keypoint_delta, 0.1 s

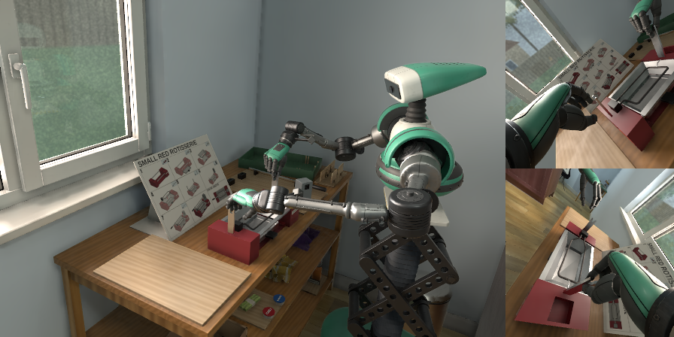R 119 594 1428, -9 99 -5, -65 -10 -75, 0, tips 15 36 124, 17 51 124, 6 45 62, -10 43 56, -22 42 51. L 3 588 1093, -23 90 36, 52 43 -74, 26, tips 15 -39 125, 21 -80 126, 4 -80 125, -12 -81 122, -28 -83 109. Base. Camera 789, 2 37 93, 100 -5 0

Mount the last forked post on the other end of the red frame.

R500508500503501503497500497t507528487i505478488r500500500l500500500 L500500500503502497498498503t500500500i501499500m500500500r500501500l500501501 B500500500
